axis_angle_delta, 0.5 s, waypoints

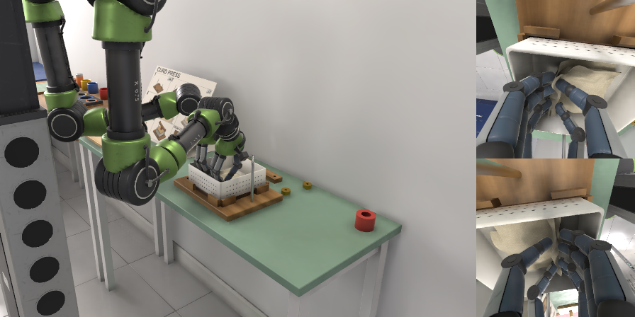R 416 -86 74, -8 16 -98, -100 5 9, 9, tips 0 -14 146, 12 15 147, -12 10 147. L 419 -21 74, -9 -15 -99, 100 -4 -8, 0, tips 0 8 145, 12 -9 146, -12 -7 146. Base. Camera -315 -993 631, 60 70 -39, 76 -65 1

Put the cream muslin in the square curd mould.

right position: -0.1 0.0 0.1; rotation: -0.22 -0.95 -0.21 0.9; gripper: 7.2; thumb: 0.0 -3.0 -0.1; index: 0.0 3.5 -0.2; middle: 0.0 3.5 -0.1
left position: -0.1 0.0 0.1; rotation: -0.22 -0.97 -0.01 0.8; gripper: 4.5; thumb: 0.0 2.3 0.1; index: 0.0 -2.1 0.1; middle: 0.0 -2.3 0.0
base: 0.0 0.0 0.0
